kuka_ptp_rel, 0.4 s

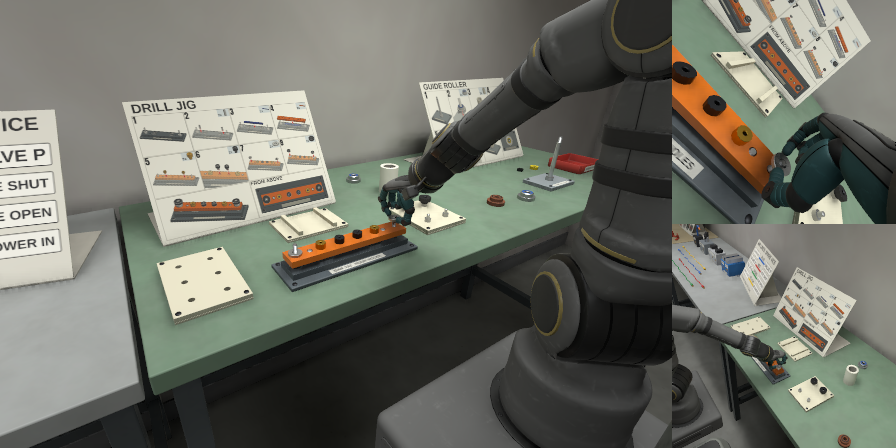R joints 38 -6 23 134 51 13 -61, 450 -66 55, 12 -5 -99, 99 0 12, 11, tips 15 23 90, 15 55 92, 6 38 55. Torso joints 431. Base. Camera -49 383 369, 76 -48 -44, -53 -85 0

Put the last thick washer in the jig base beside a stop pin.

PTP_REL {A1 -1.28, A2 0.84, A3 -1.06, A4 0.64, A5 3.47, A6 -1.20, A7 -3.73}
GRIP(7.5)
